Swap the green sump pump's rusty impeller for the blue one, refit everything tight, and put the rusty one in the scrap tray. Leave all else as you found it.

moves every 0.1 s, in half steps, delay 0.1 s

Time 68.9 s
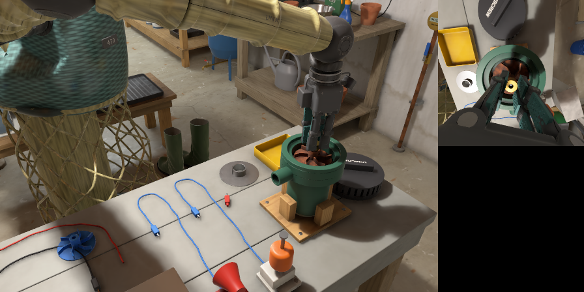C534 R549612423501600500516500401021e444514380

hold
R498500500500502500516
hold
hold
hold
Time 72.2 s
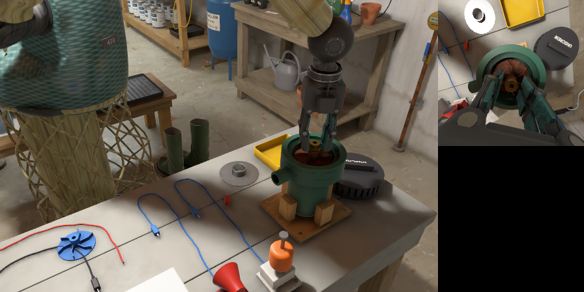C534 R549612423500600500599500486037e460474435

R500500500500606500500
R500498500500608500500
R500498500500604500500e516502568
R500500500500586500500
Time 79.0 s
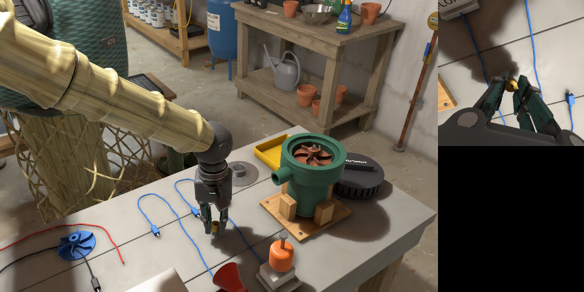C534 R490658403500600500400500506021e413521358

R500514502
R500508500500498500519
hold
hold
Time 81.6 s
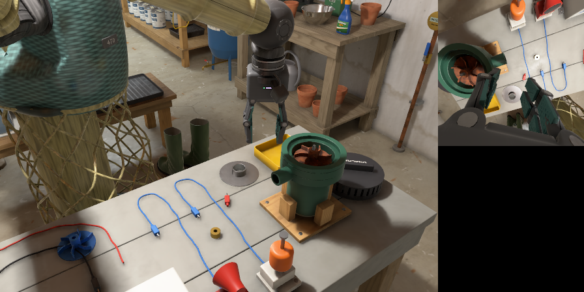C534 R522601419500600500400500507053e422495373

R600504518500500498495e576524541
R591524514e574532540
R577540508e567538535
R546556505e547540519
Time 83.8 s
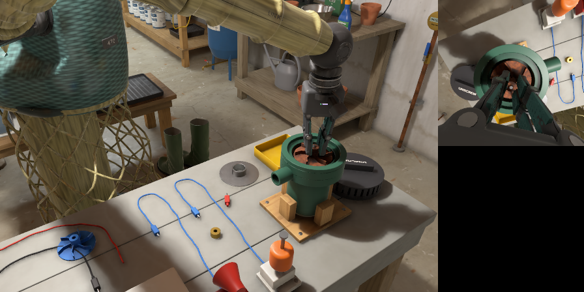C534 R549613423500600500400500507018e446507385

R497432513e487468505
R496436531e493464514
R492448561e503466522
R490462586e512470530
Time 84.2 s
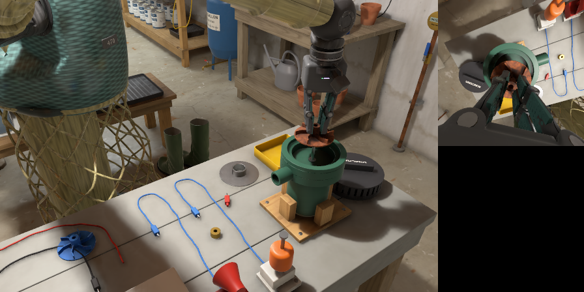C534 R549599426500600500400500507018e444500386

R486490597e522478536
R488514597e528488537
R488538590e536504535
R491554582e538514533
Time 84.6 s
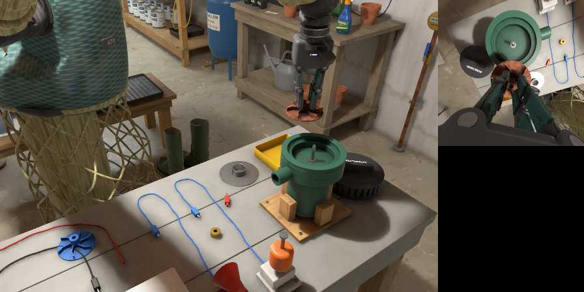C534 R546597446500600500400500507018e448495394

R491568571e539522531
R491576563e541528530
R492582557e541532530
R492584551e541536530
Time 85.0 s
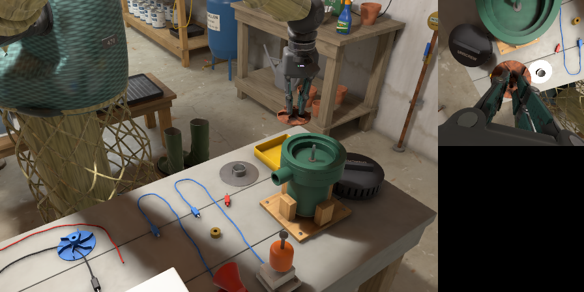C534 R544609461500600500400500507018e457499401

R491588547e541542528
R493588544e539544531
R494586540e537544531
R495578536e532544526
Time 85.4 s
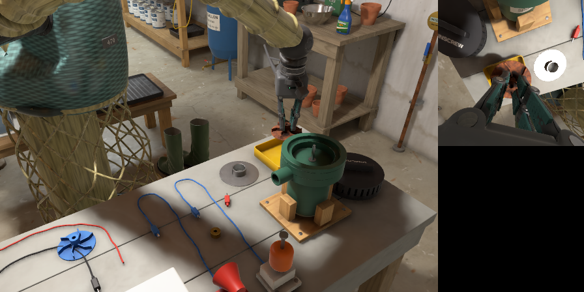C534 R543631473500600500400500507018e466508408

R497556525
R497536515
R498514509
R498504502
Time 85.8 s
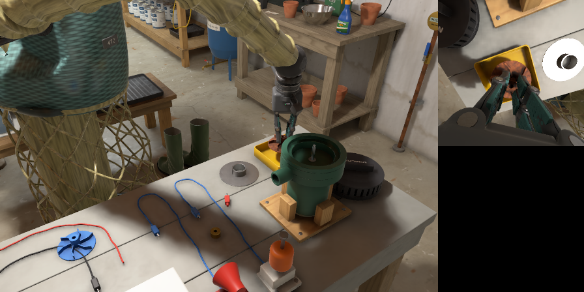C534 R542645479500600500400500507018e472516413

hold
hold
hold
hold
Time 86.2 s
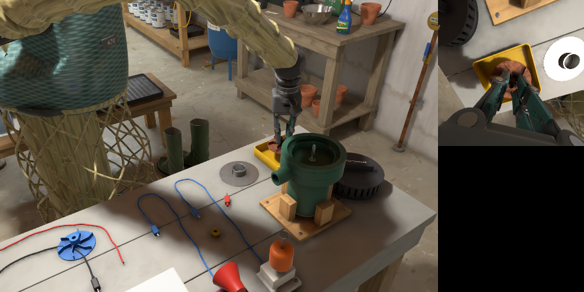C534 R542646479500600500400500507018e472516413

R504512501
R509528502
R509542502
R507542503e514532509
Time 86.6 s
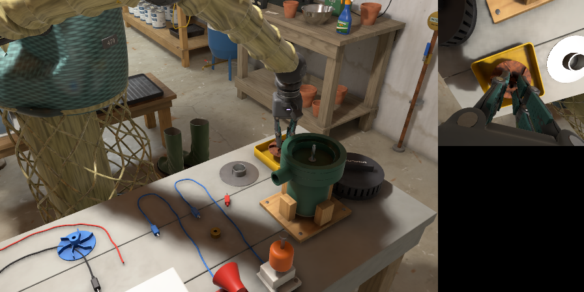C534 R543650480500600500400500507018e473519414

R502532502e509526504
R500518500e504514501
R500508500
R500506500500502500522
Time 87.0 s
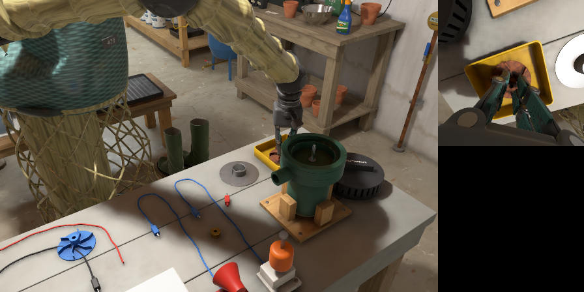C534 R544656480500600500400500507018e475524415

hold
R498500500500500500500
hold
hold
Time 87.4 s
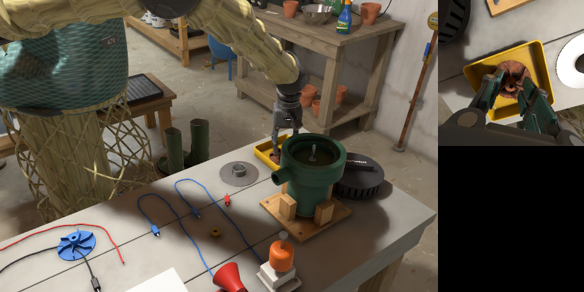C534 R544657480500600500400500508040e475525415

hold
R500484500
R498466498500500500503
R484450491
R463444479500500500504e469452470
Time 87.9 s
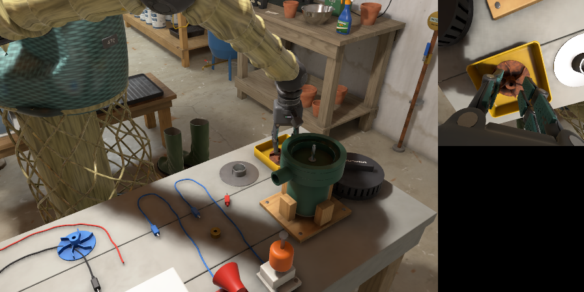C534 R544654479500600500400500508043e474522415

R439452464e455450452
R420466451500500500504e447452444
R411480445e445456444
R408486444500500502504e443460445
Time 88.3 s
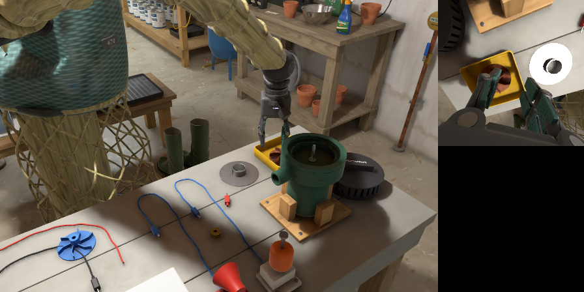C534 R531644472501600500400501508051e465511406

R409490446e444468448
R409494446500500502504e442470449
R408498444e440474449
R408498444498500502505e438476450
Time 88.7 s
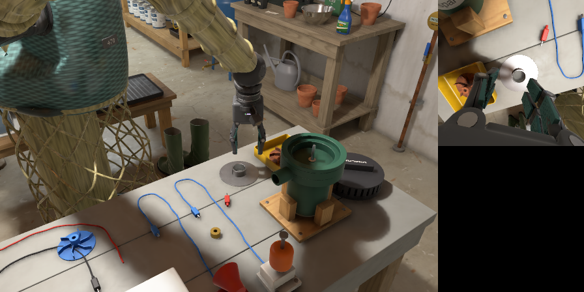C534 R514641462501600500400501508058e452502394

R409498446e437480452
R408500444500500502504e433482453
R408502444e431484453
R409502446e429488454
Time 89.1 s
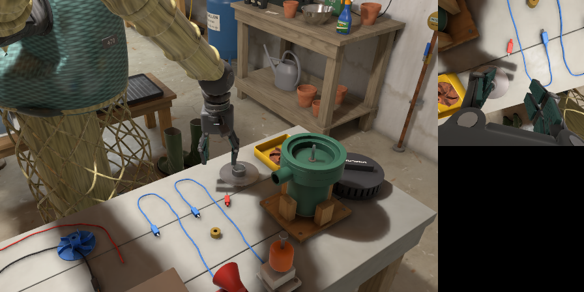C534 R491641448501600500400501508069e438497383

R409502446e425490455
R409504446e421494455
R409504446e417496456
R408504444e411498457
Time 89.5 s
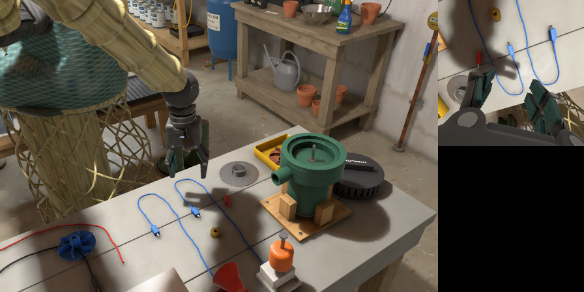C534 R470642436501600501400501508069e420495372

R408504444e406500461
R411504445e400502462
R411506445e396506465
R408506444e389506470
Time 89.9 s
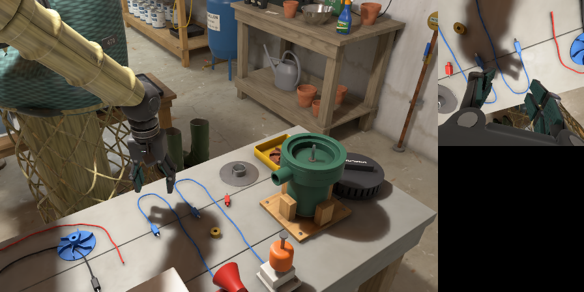C534 R450643423501600501400501508069e398495362

R408506444e384506475
R408506444496500501500e380504482
R408506444e379502491
R410504443e384496500
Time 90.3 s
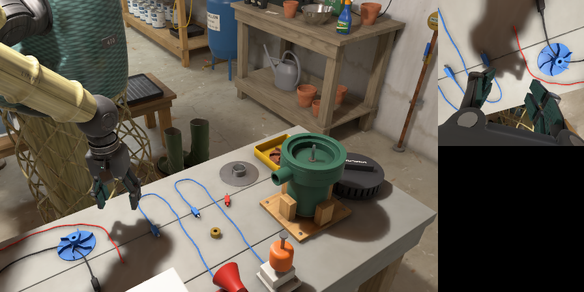C534 R430644411501600501400501507069e371497356

R411504445e401484513
R418504450e423474520
R439502462e453472520
R462500473e479476515
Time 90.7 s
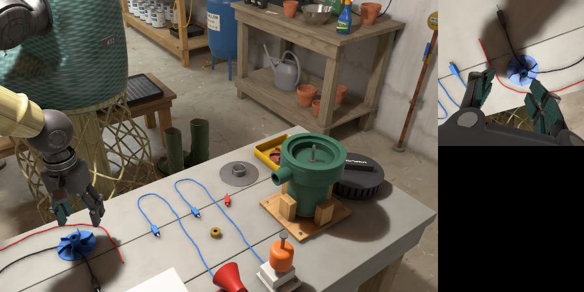C534 R411646400502600501400502507069e347494358

R482500483e493486508
Re503494503
hold
R500498500
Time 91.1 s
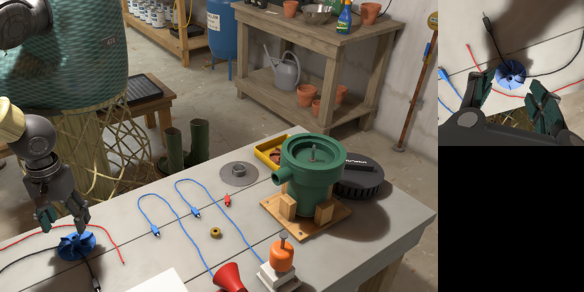C534 R406646396501600500400501507069e344491360

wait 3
R500500500
R500500500
hold
R502500500
hold
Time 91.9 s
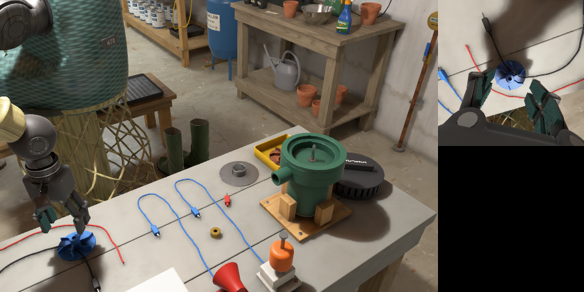C534 R405646396501600500400501507069e344491360

hold
hold
R501516504500500502487
R502534508500500502473e499552474
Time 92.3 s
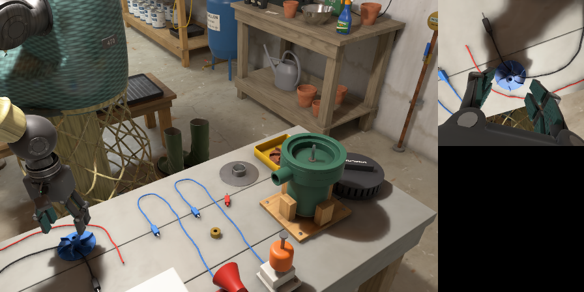C534 R406646396500600500400500507069e344491360

R502548508
R501552504
R500540502
R500522502
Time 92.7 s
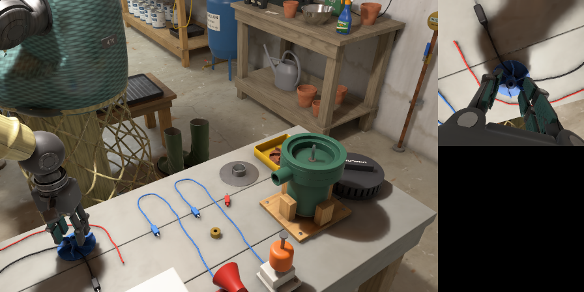C534 R406657397499600500400499508042e345504354

hold
hold
R500500502
R500500502500500500460
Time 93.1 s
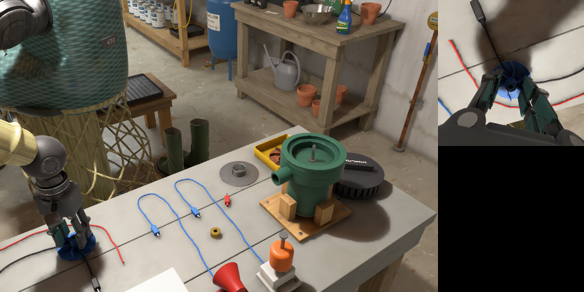C534 R406658397500600500400500507042e345508352

R500500502500500500460
R500498502500500500462
Re492504500
R500500500
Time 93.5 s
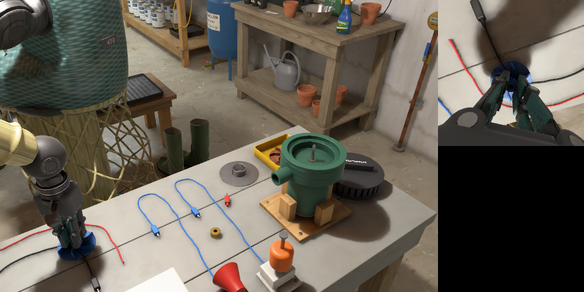C534 R406658397500600500400500507018e345508352

R500500500
hold
hold
hold
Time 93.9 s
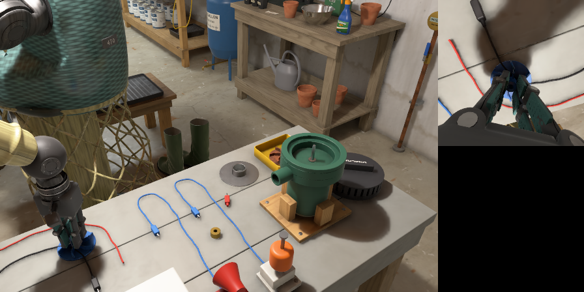C534 R406659397500600500400500507017e343508352

R500482500
R507466503
R535450509
R562442513500500500500e542456514
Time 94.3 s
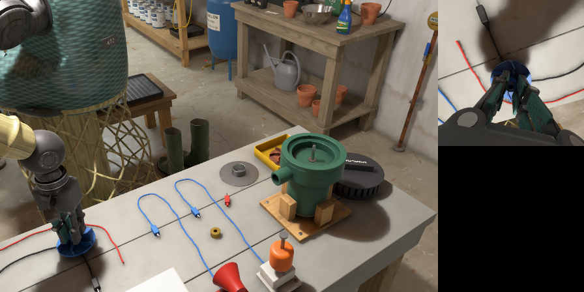C534 R407654398500600500400500508017e344504354

R581440514e552458514
R587442514e560458514
R589442516e565458517
R590442518e561460520
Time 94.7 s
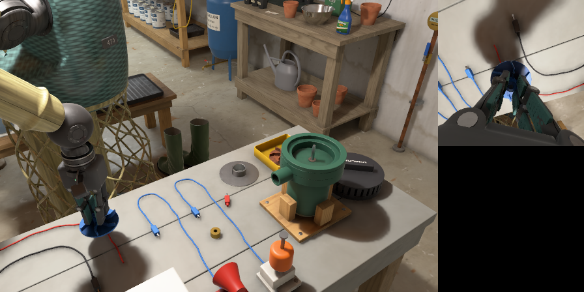C534 R422642400499600500400499508017e356494357

R590444520e559464520
R592446517e557468521
R592448517e557470521
R592448517e556474521
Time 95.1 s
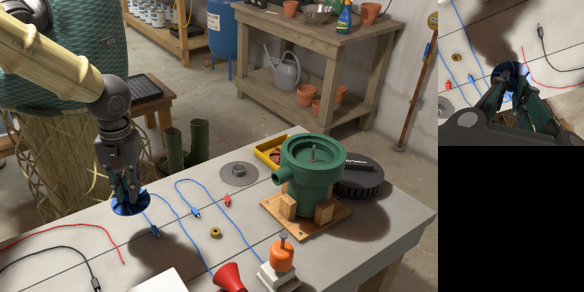C534 R445628404499600500400499507017e371485362

R594448517e556476523
R594452517e556482523
R594452517e556484521
R594454517e556486521
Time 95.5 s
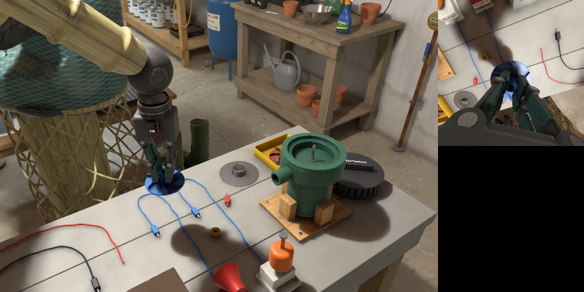C534 R466617408499600500400499507017e384480367

R594456517e558488524
R596456519e558492524
R596458519e558494524
R598460518e561496526
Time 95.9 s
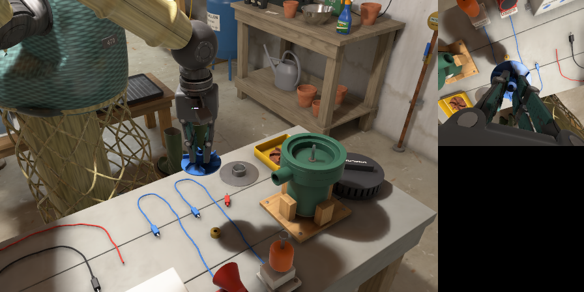C534 R487607412499600500400499507017e398477373

R598464518e563500528
R598464518e563502530
R598468518e565506529
R600472518e568510531
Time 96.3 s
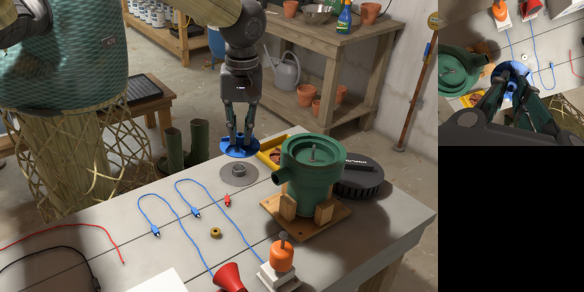C534 R506600415499600500400499507017e412477379

R602478519e571514534
R603484521e573520536
R602494519
R602506517
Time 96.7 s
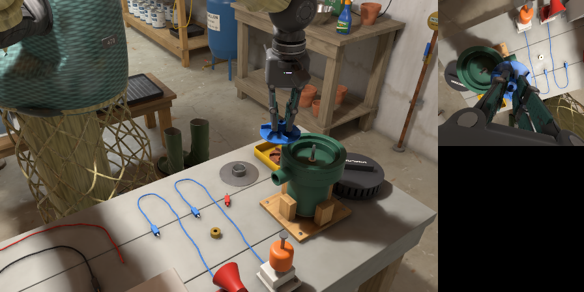C534 R531595420499600500400499507017e428481387

R589526516
R570544514
R538544506
R513534501
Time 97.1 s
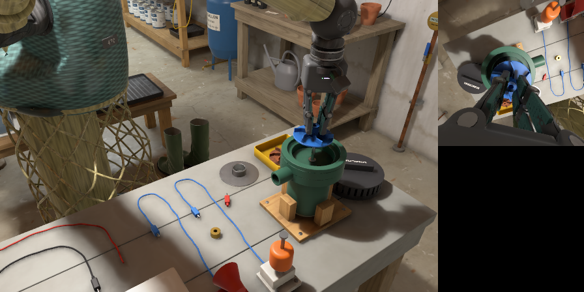C534 R549601423499600500400499507017e445489395

R498518498
hold
hold
R500500502
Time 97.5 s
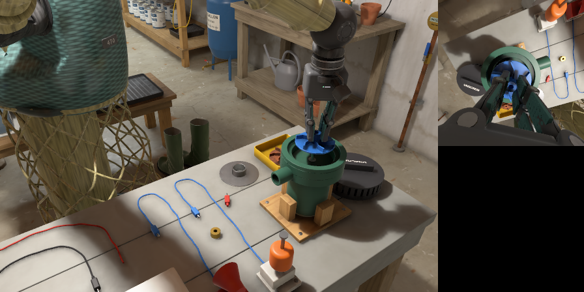C534 R549605423500600500400500508017e447491395

hold
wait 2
R500500500
R500502500e496506493
R500504500
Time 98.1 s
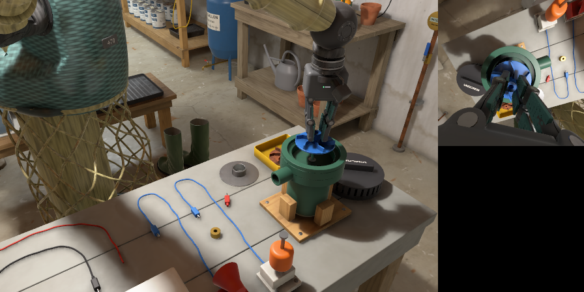C534 R549605423500600500400500508017e447491395

R500508500
R500512500
R498512502
R498508502
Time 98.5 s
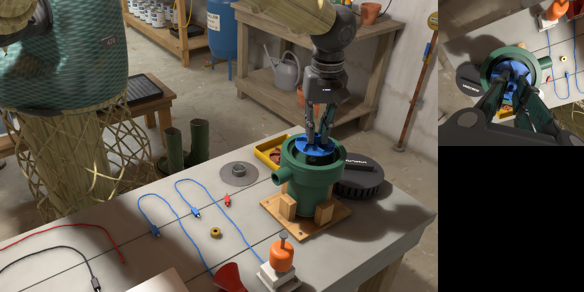C534 R549607423500600500400500508017e447493395

R500504500
hold
R500500500
hold
hold
